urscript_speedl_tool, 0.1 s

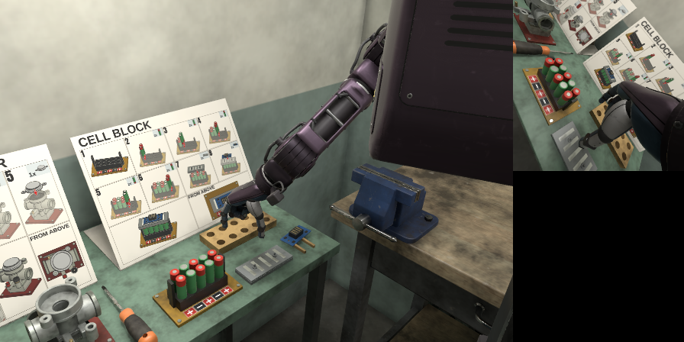R -18 497 694, 0 100 0, -92 0 39, 47, tips 13 -1 105, 12 80 105, 5 36 62, -9 33 54, -19 34 48. Camera 1415, 1 47 89, 100 -2 0

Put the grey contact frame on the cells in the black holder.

speedl(in_tool([-0.112, -0.082, 0.063, 0.00, 0.02, 0.72]), a=5)
rq_move(107)
set_thumb([0.000, 0.000, 0.000])
set_index([0.000, 0.000, 0.000])
set_middle([0.000, 0.000, 0.000])
set_ring([0.000, 0.000, 0.000])
set_little([0.000, 0.000, 0.000])
